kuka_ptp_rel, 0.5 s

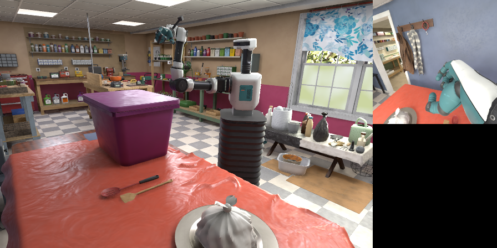R joints 89 52 100 50 -108 56, 437 -473 749, 70 40 -59, 67 -65 36, 19, tips 17 23 106, 17 70 108, 6 43 74, -10 40 66, -22 39 59. Torso joints 338. Camera 1655 -243 661, -95 -10 -28, -11 99 1

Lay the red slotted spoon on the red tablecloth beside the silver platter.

PTP_REL {A1 1.94, A2 -17.53, A3 -8.32, A4 -26.30, A5 -0.78, A6 -12.20}
GRIP(18.7)
